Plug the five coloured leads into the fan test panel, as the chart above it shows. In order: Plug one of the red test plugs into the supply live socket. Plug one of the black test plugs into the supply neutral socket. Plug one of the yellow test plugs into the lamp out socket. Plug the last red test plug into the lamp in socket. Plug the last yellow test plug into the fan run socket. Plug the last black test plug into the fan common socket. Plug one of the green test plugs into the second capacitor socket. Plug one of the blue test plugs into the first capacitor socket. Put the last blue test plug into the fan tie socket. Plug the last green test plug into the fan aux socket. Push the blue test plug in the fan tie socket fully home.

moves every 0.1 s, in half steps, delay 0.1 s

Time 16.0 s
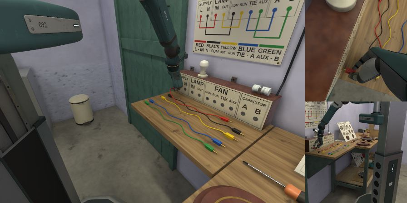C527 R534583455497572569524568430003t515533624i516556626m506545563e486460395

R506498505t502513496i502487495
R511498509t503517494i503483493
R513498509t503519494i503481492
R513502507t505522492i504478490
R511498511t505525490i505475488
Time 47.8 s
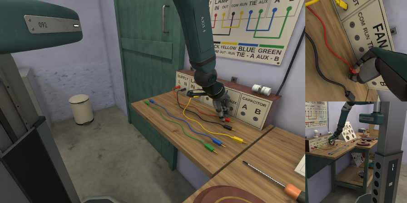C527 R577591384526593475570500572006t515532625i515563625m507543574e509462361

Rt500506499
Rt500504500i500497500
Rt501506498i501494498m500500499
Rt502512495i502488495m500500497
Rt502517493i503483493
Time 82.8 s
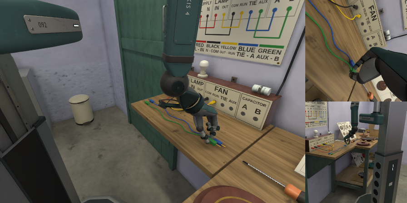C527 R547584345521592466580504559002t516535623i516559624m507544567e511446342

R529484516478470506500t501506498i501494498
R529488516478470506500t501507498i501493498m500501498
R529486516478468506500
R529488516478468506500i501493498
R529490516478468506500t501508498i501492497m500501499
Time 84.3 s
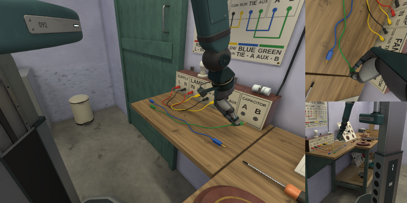C527 R571577356550571450506555583001t516536623i516558625m507545563e509443350

R531506513484466505500
R531506515484466505500
R531508515484466505500
R533510515486466505500
R534514517486468505500
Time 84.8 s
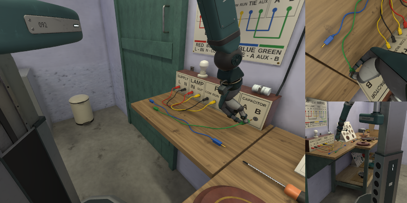C527 R580579360561567457478566572001t516536623i516558625m507545563e510449352

R534518517488472503500
R529518516492478503500
R523516514494486503500
R513510509498492500500
R504504504
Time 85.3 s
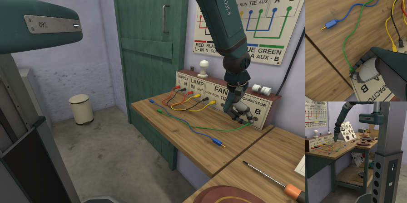C527 R588583364567566465462570560001t516536623i516558625m507545563e511459353

hold
hold
R502498502
R506498503500498500500
R508498505
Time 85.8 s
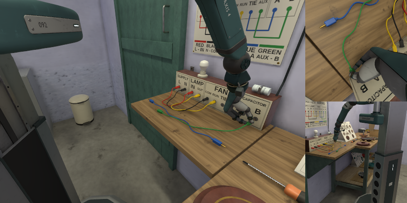C527 R589583365567565465462571560001t516536623i516558625m507545563e511460354

R511500507
R509500507
R508500505
hold
R502498502
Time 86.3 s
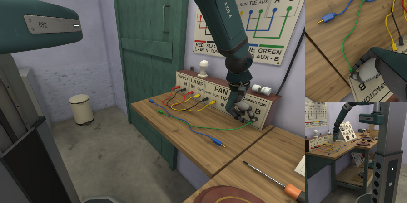C527 R591583366567565466462571560001t516536623i516558625m507545563e511463354

hold
hold
hold
hold
hold
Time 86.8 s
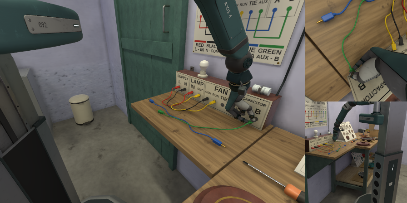C527 R591583367568565466462571560001t516536623i516558625m507545563e511463354

R506498501
R512498503t502523491i504477490m500500501
R513500507t503531485i506470484
R513502509t503532485i506469484
R517498507i505469483
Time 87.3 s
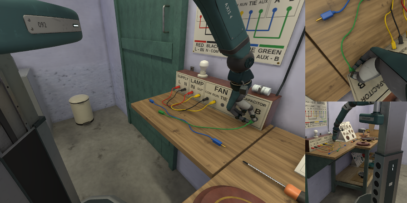C527 R592583367567565466462571560000t516536623i517558625m507545563e511464354

R516494503m500500499
R515494507
R515498511
R519496508
R520492502
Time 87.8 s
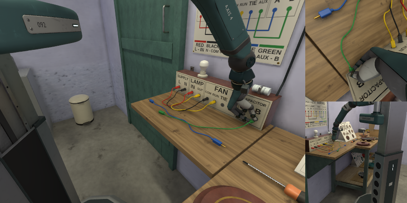C527 R593583368567566466461570560000t517537624i516558625m507545562e511466355

R518496500
R516500503
hold
R512498505
hold
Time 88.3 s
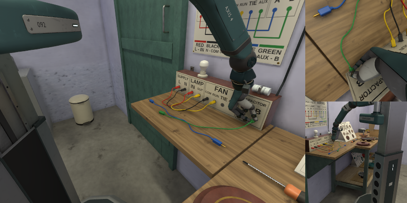C527 R594583368567566466461570560000t517537624i516558625m507545562e511468355

hold
R508498503t501524490i504476489
R504500502t500508497i501491497
Rt500499500i500501500
R502498502t500497500i499503500
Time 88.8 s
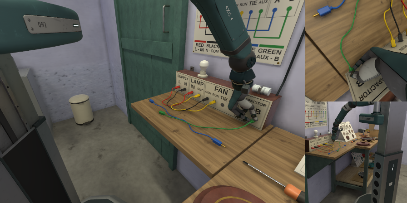C527 R594583369567566466462570560001t517536624i516559625m507545562e511467355

R488488505502502500500t500495500i500504500
R473478508502504500500
R462474503506514497500i500502500
R461480495512526495500t499497500m500499505
R465488491514532495500i499501500m500498507
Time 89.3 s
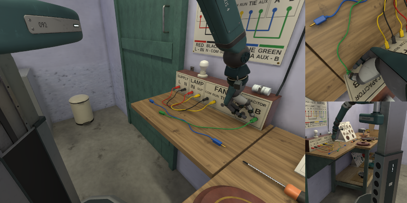C527 R589579370566566463467569565008t517531624i516563625m507545562e510459356

R471492486514534497500i499501500m500499508
R473494484516534497500t498498500i499501500
R473494484516534495500t499499501m499500505
R473496486516534495500m499500502
R475496486518534496500m500500502
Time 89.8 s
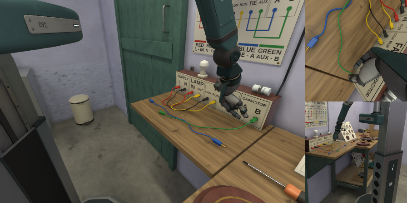C527 R580577366556569454493559580011t515528624i515565625m506543572e509449355

R475496484518534496500m500500502
R475496484518532496500
R475496484518532496500
R475498484518532496500
R475498484518532494500
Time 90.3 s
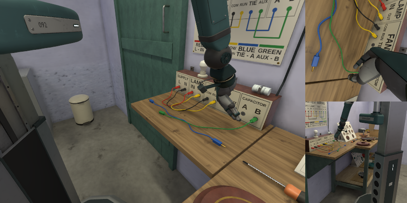C527 R573576362544575450521545587011t515528625i515565625m506543574e509444353

R474500482520532494500
R474500482520532496500
R474500482520532496500
R474500482520530496500
R474500482520530496500
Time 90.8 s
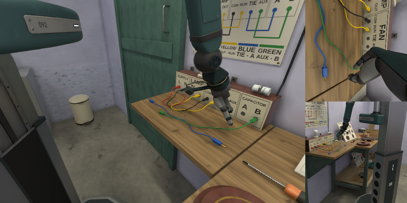C527 R566576357533582453548528583011t515528625i515565625m506543574e508441350

R474502482522532496500
R476502482522532496500
R476502482522530494500
R474502482522530494500
R474506482520528496500
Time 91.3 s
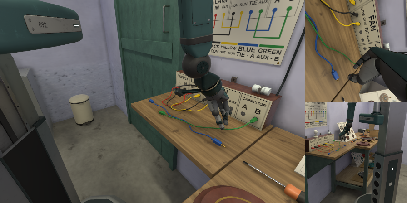C527 R559577353524589462571510570011t515528625i515565625m506543574e509439347

R476510482518526496500
R483518487514518497500
R489522493508512497500
R496514496
hold
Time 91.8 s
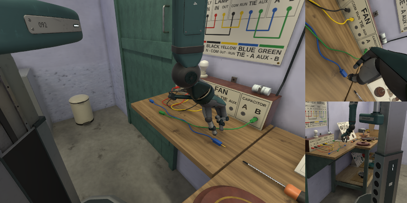C527 R554581351521593470582500557011t515528625i515565625m506543574e510443345

R500500498500500500500
hold
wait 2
R498516500
R498532500
R498536500498498500500
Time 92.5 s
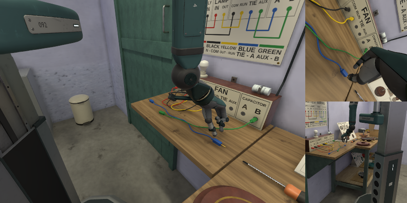C527 R554582350521593470582500557011t515528625i515565625m506543574e511444345

R500532502
R500528502
R500524500
R498516500
hold
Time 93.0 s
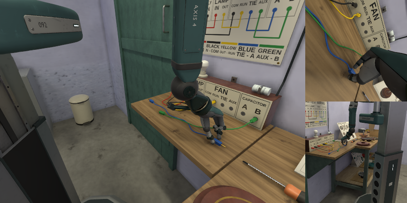C527 R554591350521593470582501558011t515528625i515565625m506543574e512452345

hold
Rt500506500i500496500
hold
Ri500496500
Rt501506499i501495500
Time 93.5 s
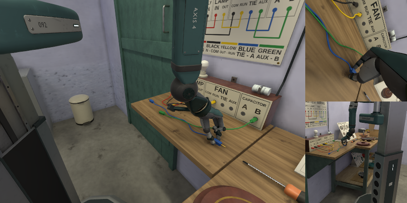C527 R554591351521593470582500558006t514532625i515562625m506543574e512453345

Rt501506500
Ri501495500
Rt501503499i501496499
Rt501509496i502489496m500500497
Rt502515494i503483494
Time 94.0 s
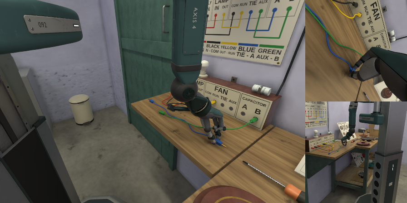C527 R554591351521593470582500558001t515536625i516560626m506543574e512453345

Rt502516494i503483494m500500497
Rt501516494m500500497
Rm500500497
R498492500i502483493m500500497
R500474500498498500500t502516494m500500497
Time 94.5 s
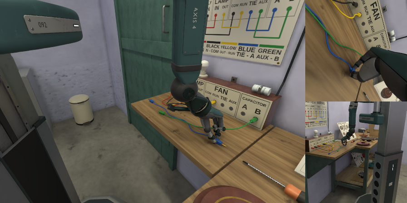C527 R554591351521593470582500558000t515537624i517559626m506544569e512453345

R506462505494492501500t502513496i501486495m500500497
R509462511486484503500t502508497i501491497m500500497
R513468515482476506500t502507498i501493498m500500497
R515476517478472506500m500500497
R518484519478470506500m500501498
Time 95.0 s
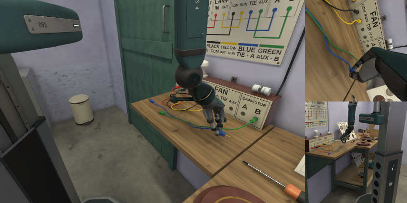C527 R556582353523590463573509568001t515536624i516559625m506544565e510445347

R518486519478470504500m500501498
R516488519480470504500
R518488519480470506500
R518490519480470506500
R518492519480468506500
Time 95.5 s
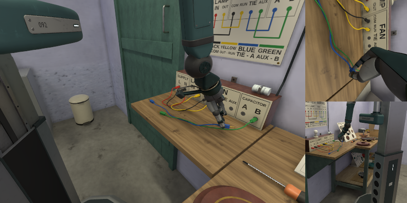C527 R561579357531583454551526582001t515536624i516559626m506545563e509441350

R516494519480468504500
R516494519482468504500
R515496517482468506500
R517496517482468506500
R518498519482468506500
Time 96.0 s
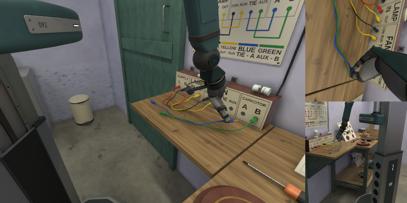C527 R566577361542576451524543587001t516536624i516559626m506545563e508441353

R516502519482468504500
R516504519484468503500t500509497i501492497
R517504517484468505500t501510497i502490497
R519506516484466505500t500508498i501493498
R519506516484466505500t501508498i501492498
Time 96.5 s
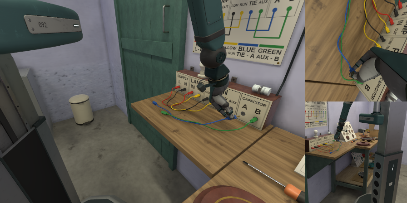C527 R571577366553571453496557582001t515536624i516559625m506545563e508444356

R518508519484466505500t501510497i501490496
R520510518486466505500t501511496i502488495
R524512520486468503500t501513496i502486495
R528516520488470503500t501515495i502485495
R528516520490476503500t502516494i503484494
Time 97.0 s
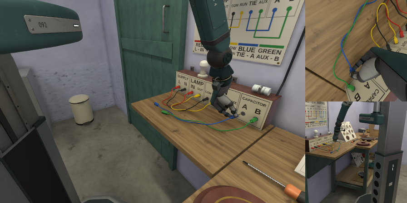C527 R577580372563567462470567568001t515536624i516559625m506545563e508450358

R523516516494482503500i503483494
R517514513496490502500t501513495i502486495
Rt501511496i502487495
R502500502500498500500t500506498i501492497
Ri501492498
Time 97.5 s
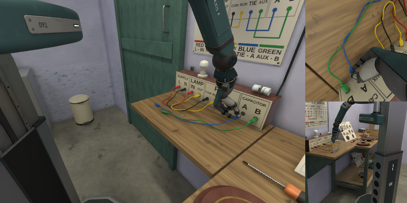C527 R582583375566567466461569562001t515536624i516559625m506545563e509458359

Ri501493498
hold
hold
R504500502500498500500
R506500503498496500500
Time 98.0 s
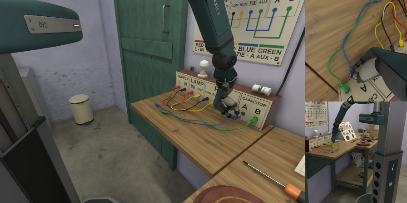C527 R582583375566567467461569561001t515536624i516559625m506545563e509458359

R508500505
R511500507500498500500
R511500507
R508500505
hold
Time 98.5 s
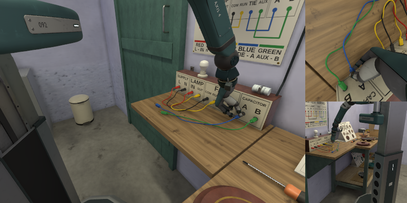C527 R584583376567567468460569560001t515536624i516559625m506545563e509460360

R502498500
hold
hold
hold
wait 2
R506498501t501509498i502490497m500500501
